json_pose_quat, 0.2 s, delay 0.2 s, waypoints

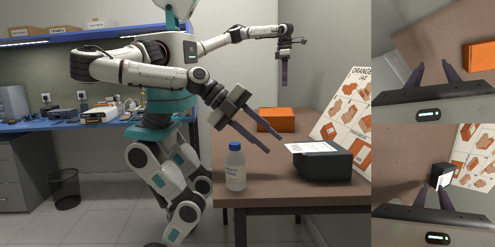R 489 -474 84, 76 -9 -65, 65 15 74, 34. L 548 260 160, 0 0 -100, -3 -100 0, 60. Base. Camera 493 -1135 303, -32 92 -23, 95 31 -8
{"right": {"position": [0.489, -0.474, 0.084], "rotation": [0.343, 0.607, 0.676, 0.240], "gripper": 0.034}, "left": {"position": [0.548, 0.260, 0.160], "rotation": [0.001, 1.000, -0.016, 0.000], "gripper": 0.060}, "base": [0.000, 0.000, 0.000]}

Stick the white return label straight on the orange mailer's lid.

{"right": {"position": [0.528, -0.470, 0.082], "rotation": [0.342, 0.607, 0.676, 0.240]}, "left": {"position": [0.550, 0.260, 0.159], "rotation": [0.002, 1.000, -0.016, 0.003]}, "base": [0.000, 0.000, 0.001]}
